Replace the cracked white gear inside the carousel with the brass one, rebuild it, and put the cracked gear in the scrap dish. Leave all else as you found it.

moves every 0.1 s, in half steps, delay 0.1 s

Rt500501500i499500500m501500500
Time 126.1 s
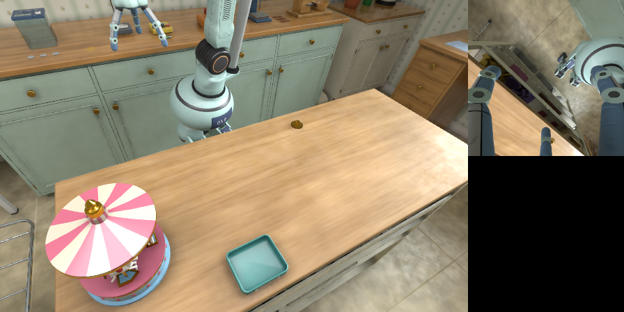C546 R435578449501600501570499571142t500418647i571541647m429541647e501529503

R506502492500496500500t500512500i490494500m510494500
R515506480500490500500
R531514459500482500500t500510499i491495499m509495499
R548522440500472500500t500507499i491495499m509495499
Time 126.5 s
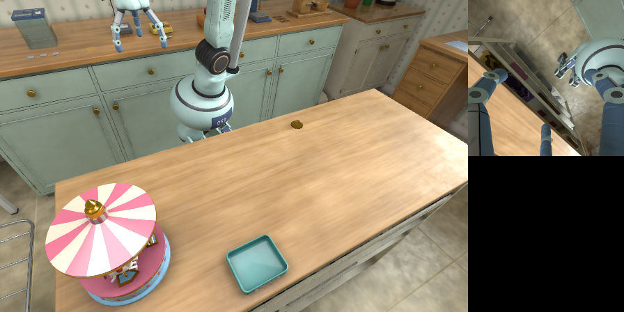C546 R437579446501600501566499575126t500429647i561535647m439535647e501529503

R560524428500466500500t500506500i490495500m510495500
R566526424498464499500t500506500i490494500m510494500
R568526425498464499500t500506500i489494500m511494500
R571526426498462499500t500507500i490494500m510494500
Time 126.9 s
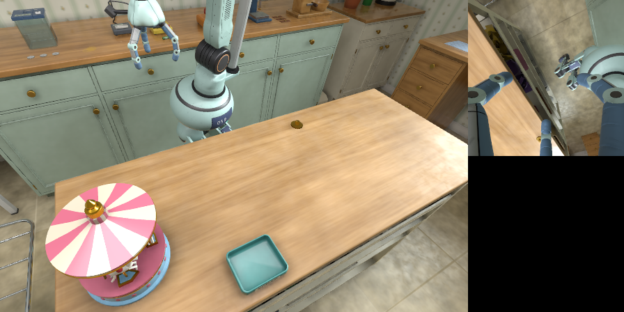C546 R450584430500600501546499589104t500437647i550529647m450529647e500529501

R575526428498462499500t500508500i490494500m510494500
R578526431498464499500t500508500i490494500m510494500
R577524440498466499500t500509500i490494500m510494500
R571520452499470497500t500509500i490494500m510494500
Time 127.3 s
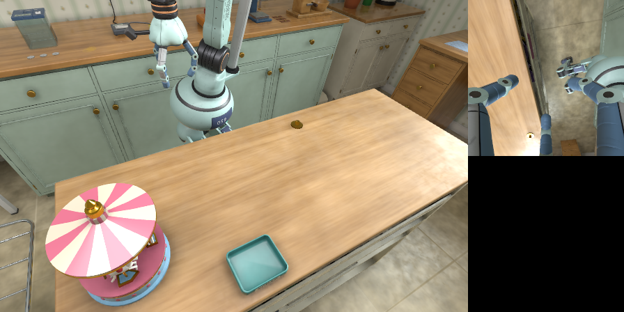C546 R466590415499600501519499598079t500446646i538522647m462522647e498530496

R569518458499474497500t500511500i490494500m510494500
R571518461498474499500t500512500i491495500m509495500
R582520462498470499500t500512500i496497500m504497500
R593518462499468497500t500512500i497498500m503498500
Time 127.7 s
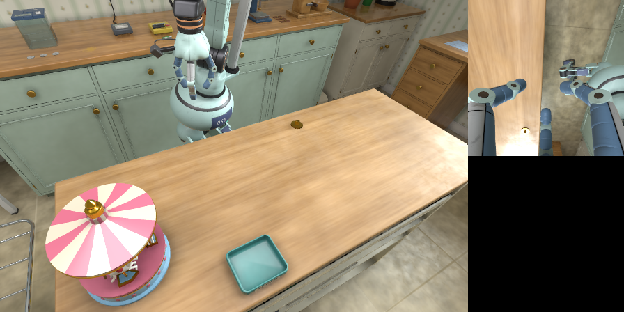C546 R482594406499600501498499600053t500460647i527516647m473516647e498531492

R598518466499468497500t500504499i494497498m506496498
R602518471498466499500t500513495i480489491m520489491
R599516478498468499500t500505499i494497498m506497498
R589512482499472497500t500515495i485491493m515492493
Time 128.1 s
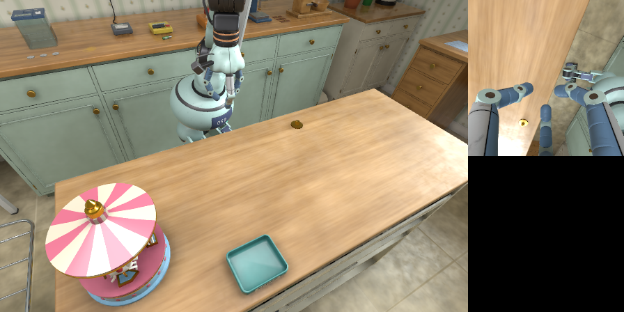C546 R504598399499600500473499596027t500472644i516509642m484509642e501533486

R582508488499476497500t500497503i511506505m489506505
R579508493500476500500
R588506499500474500500
R600506502501472498500
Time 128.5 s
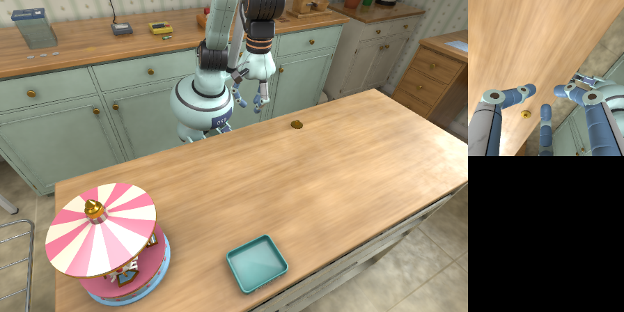C546 R522600397499600500456499590035t500473646i522512646m478512646e504536482

R606506507501470498500
R609506511498470499500
R607504514499470497500
R606502518501470498500
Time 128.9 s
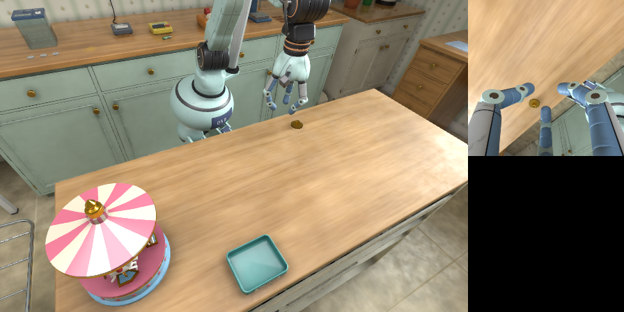C546 R545601398499600500437500577041t500471647i525514647m475514647e510539479

R606504522500470500500
R605502524501470498500
R604500526501472498500
R601502524501474498500
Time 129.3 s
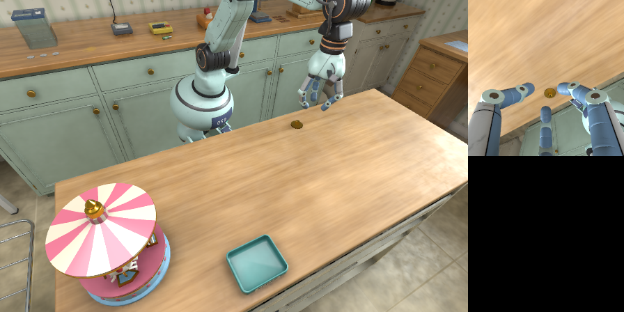C546 R568602403499600500421499561041t500471647i525514647m475514647e518543475

R583502521499478497500
R556500516498484499500
R529500508500490500500
R512500503
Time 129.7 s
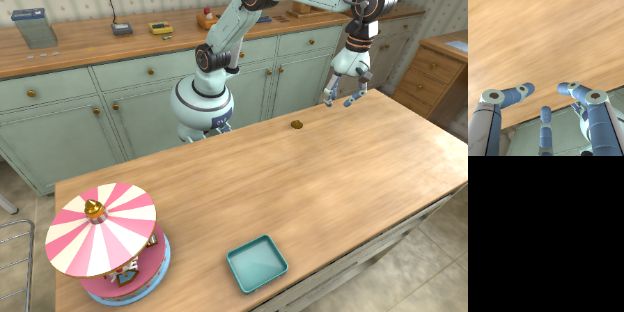C546 R584602407499600499413500548041t500471647i525514647m475514647e527549473

hold
hold
R498498499
R498490499e497490501
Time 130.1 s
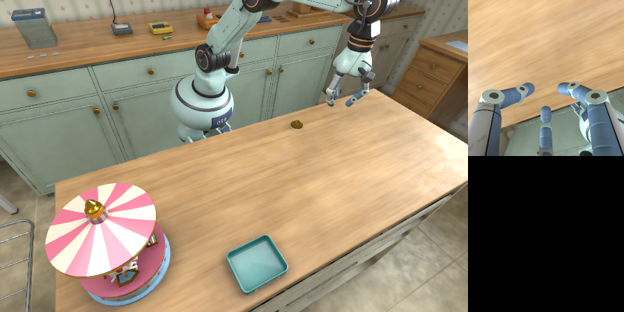C546 R585602408500600500412500548041t500471647i525514647m475514647e528550472

R498478499e497478501
R500464500e497466501
R500454500e498460499
R500446500e498458499
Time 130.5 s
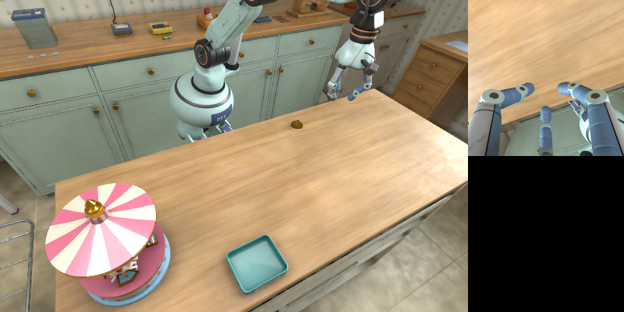C546 R585595408500600500412500548041t500471647i525514647m475514647e528545472

R500446500e501460498
R500454500e500460500
R501458498e500460500
R501456498e500460500
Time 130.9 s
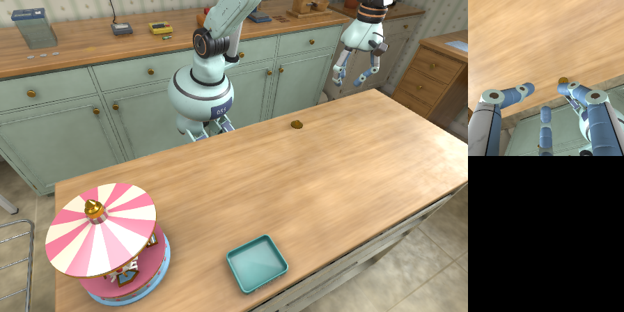C546 R584584408500600500412500548041t500471647i525514647m475514647e528536472

R501458498e500458500
R502458501e500458500
R502458501e500458500
R500458500e500458500
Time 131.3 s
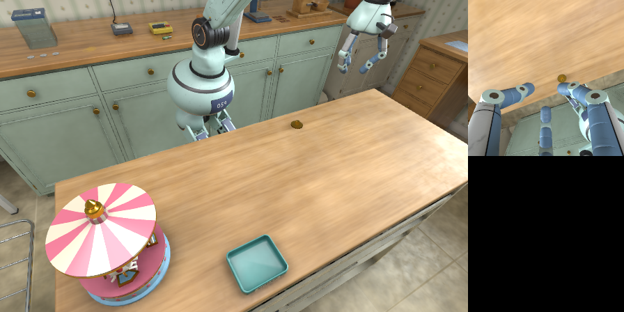C546 R585575407500600500412500548041t500471647i525514647m475514647e528527472

R500462500e497456501
R500472500e497456501
Re497470501
hold
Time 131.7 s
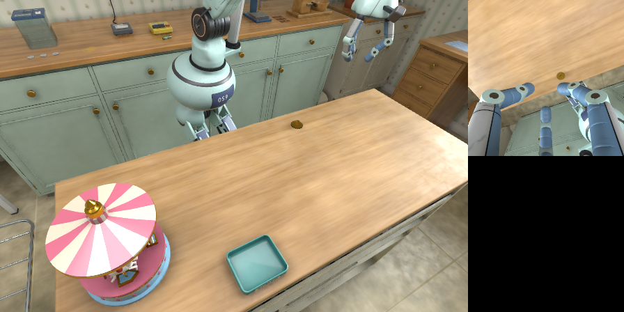C546 R585567407500600500412500548041t500471647i525514647m475514647e528518472

hold
hold
hold
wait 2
B500497499
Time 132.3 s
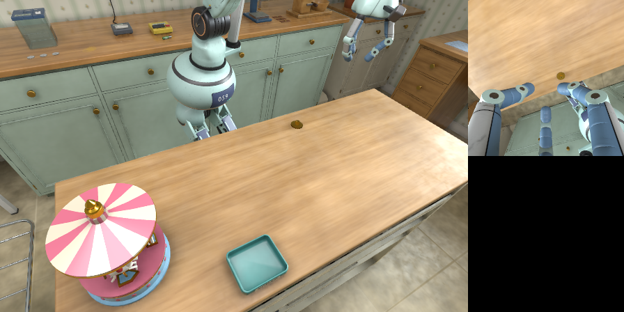C546 R585568407500600500412500548041t500471647i525514647m475514647e528517472

B500494498
B501491496
B501489495
B501486494
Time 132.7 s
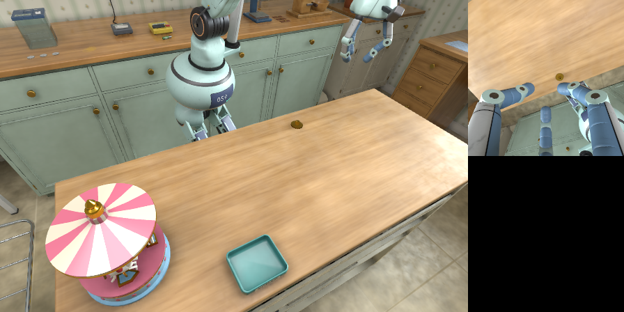C546 R583568405500600500412500548041t500471647i525514647m475514647e526517470

B501484494
B501481493
B501479491
B502476490
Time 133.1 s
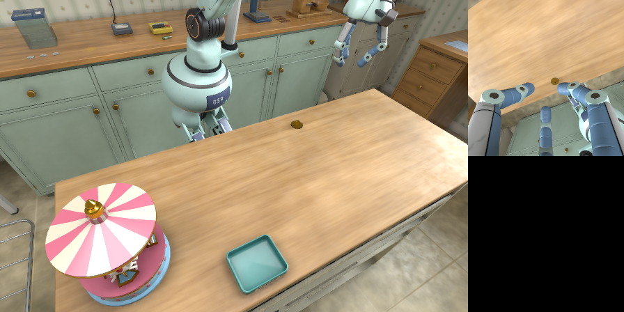C546 R576568398500600500413500550041t500471647i525514647m475514647e521517464

B502474489
B502472489
B502470488
B502468487
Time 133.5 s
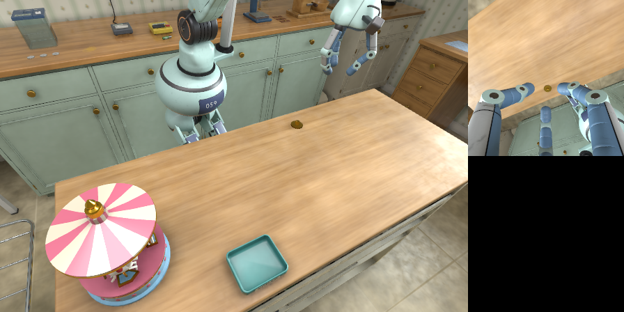C546 R565568387500600500415500553041t500471647i525514647m475514647e512517455

B502466486
B502465486
B502464485
B502464485
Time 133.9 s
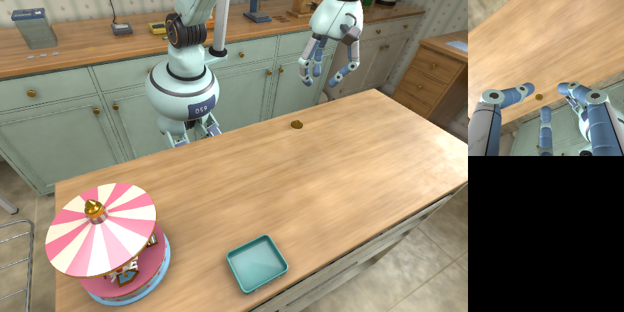C546 R550568373500600500417500556041t500471647i525514647m475514647e499517443

B502462485
B503461484
B503460484
B502461484
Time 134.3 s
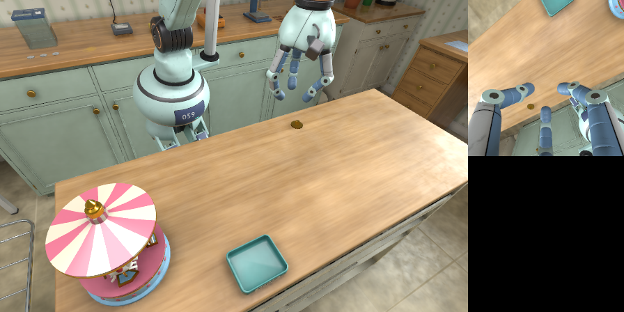C546 R532568359500600500420500560041t500471647i525514647m475514647e485517431

B502461484
B502461484
B502460484
B503461484
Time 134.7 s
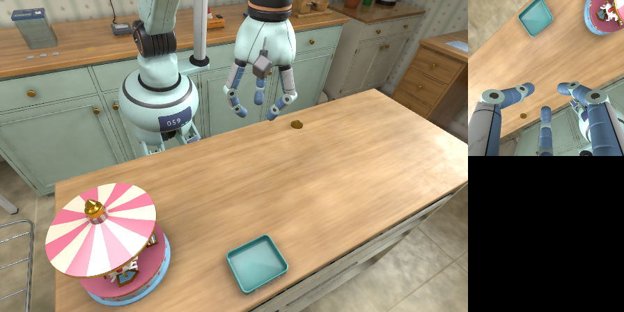C546 R513568344500600500423500564041t500471647i525514647m475514647e470517418

B503461484
B502462485
B502464485
B502465486
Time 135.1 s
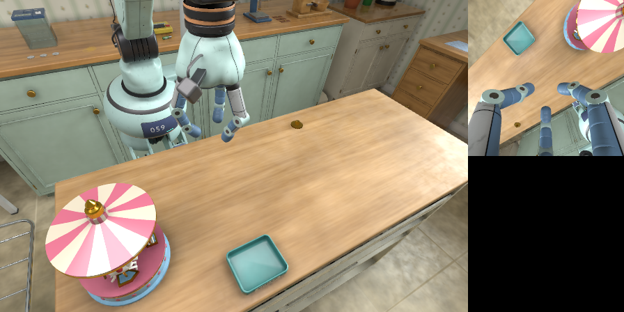C546 R494568330500600500426500567041t500471647i525514647m475514647e454517407

B502467486
B502467487
B502469487
B502471488
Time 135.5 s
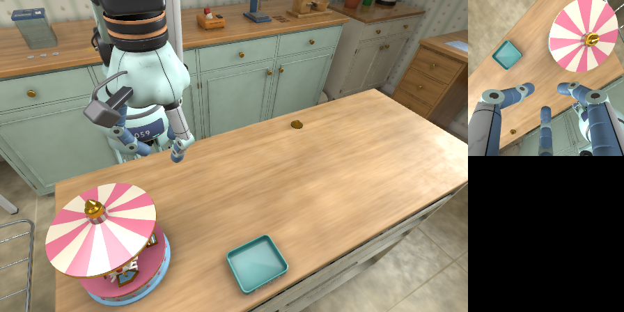C546 R476568319500600500429500570041t500471647i525514647m475514647e439517397

B502473489
B502476490
B501478491
B501480492
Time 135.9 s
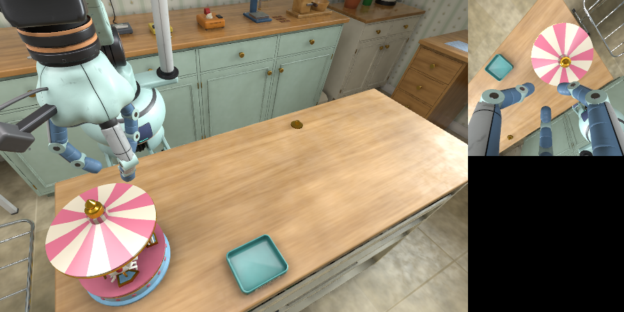C546 R461568311500600500432500573041t500471647i525514647m475514647e428517390

B501483493
B501485494
B501488495
B501491496
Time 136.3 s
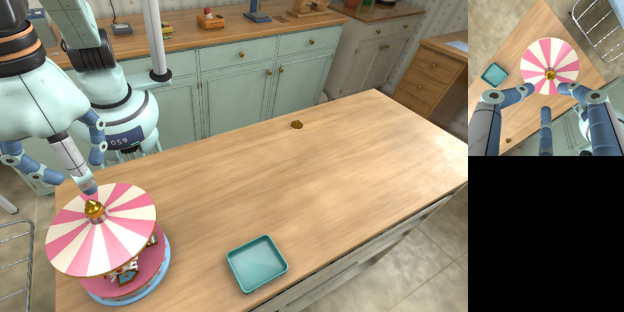C546 R452568306500600500433500574041t500471647i525514647m475514647e420517386

B501494497
B500496499
hold
hold
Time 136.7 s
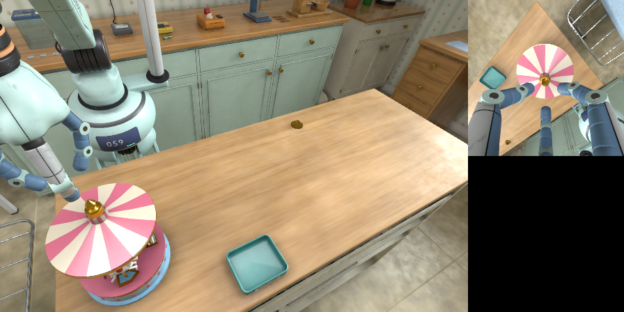C546 R448568304500600500434500575041t500471647i525514647m475514647e417517384

hold
hold
hold
hold
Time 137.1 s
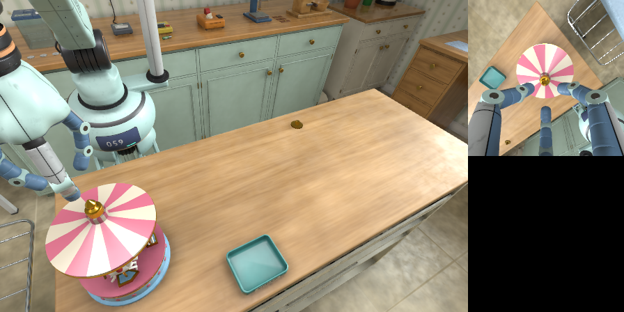C546 R448568304500600500434500575041t500471647i525514647m475514647e417517384

hold
R503514503
R506532507
R507550510500498500500
R507564510
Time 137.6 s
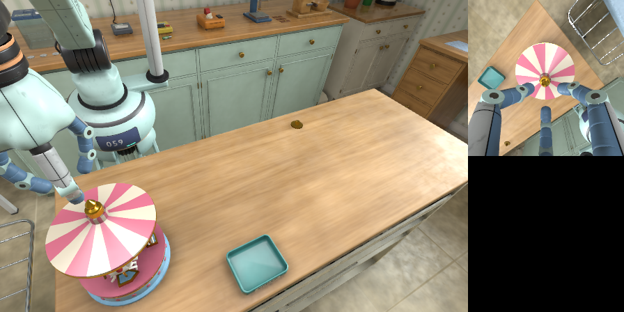C546 R449571305500600500434500575041t500471647i525514647m475514647e416516385

R504566506
R501560503
R500542500
R500526500
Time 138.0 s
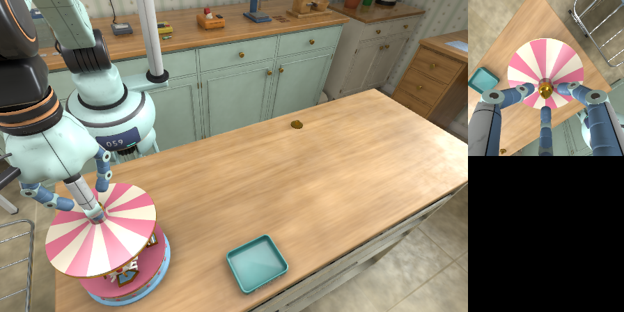C546 R449585306499600500433499574041t500471647i525514647m475514647e417515386

R500512500
hold
hold
hold
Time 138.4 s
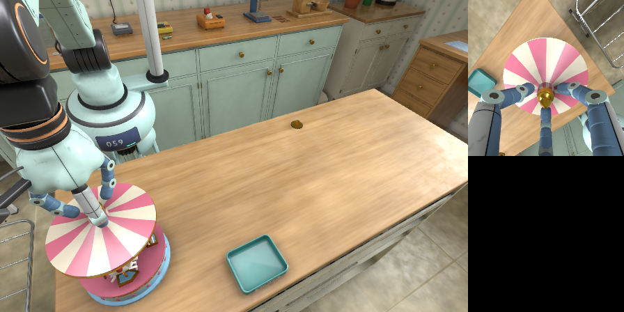C546 R449588306500600500433500574041t500471647i525514647m475514647e417515386

Rt500512500i490494500m511494500
hold
Rt500512500i490494500m510494500
Rt500504499i494497498m506497498
Rt500507496i491495495m509495494
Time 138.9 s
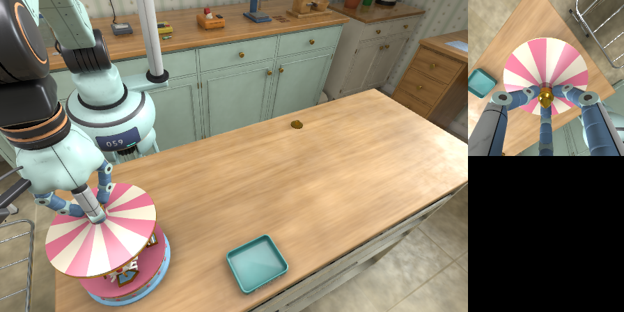C546 R449588306500600500433500574022t500481647i516509647m484509647e417515386

Rt500510494i488493492m513492492
R500500500502486501500t500508496i491495495m509494495
R500498500502464501500i492495496
R500498500500436500500t500507497
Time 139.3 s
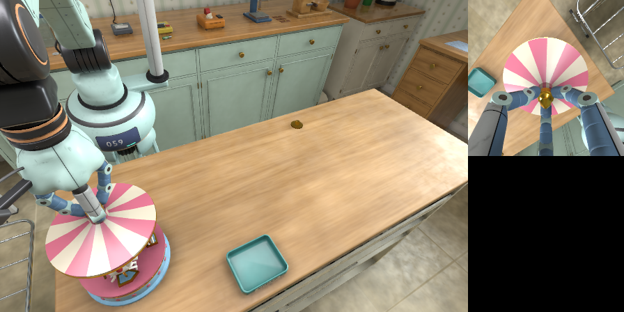C546 R449588306499600501430499571019t500482646i515509646m485509646e417516386

R502498501500410500500i493494496
R502498501500398500500
R500500500500392500500i492493495m510495494
R499498502500392500500t500509496i491492495m512494494
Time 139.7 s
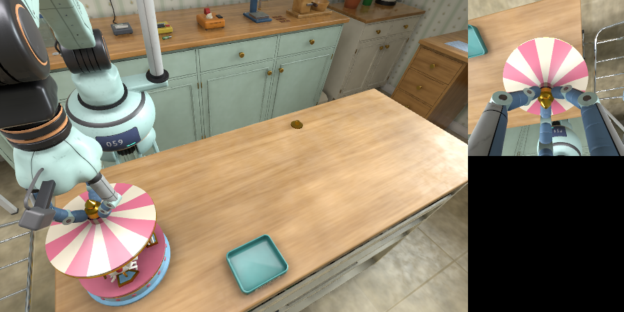C546 R449588306499600501402499518019t500482646i515509646m484509646e417516386

R502498501500392500500t500510495i490491494m513493493
R502498501502390501500i488491493m513492493
R500498500502390501500t500510495
R500498500500390500500
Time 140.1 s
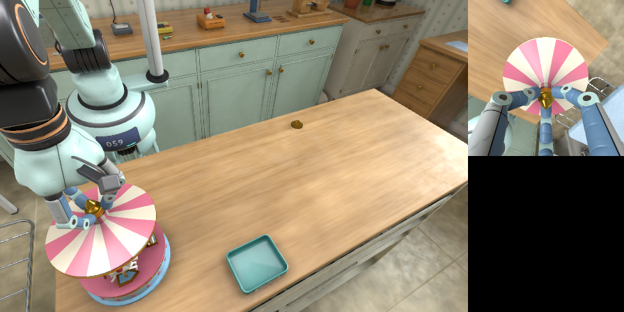C546 R449588306499600500419500441019t500483646i515509646m485509646e417516386

R501498503500392500500
R501498503500392500500
R499498502502390501500
R499498502502390501500
